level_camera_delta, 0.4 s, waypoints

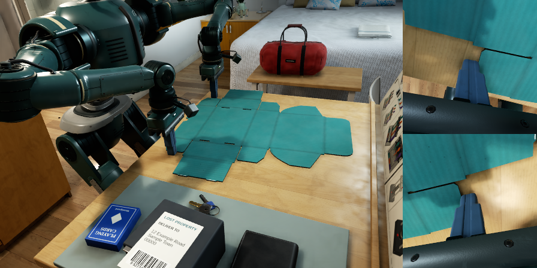R -116 437 667, 2 100 -2, -35 -1 -94, 0. L 11 437 1012, -1 100 1, -35 0 -94, 0. Base. Camera 450, -4 51 86, 100 8 0

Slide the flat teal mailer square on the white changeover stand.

R496504522502509500500 L530502512499510499500 B500500500
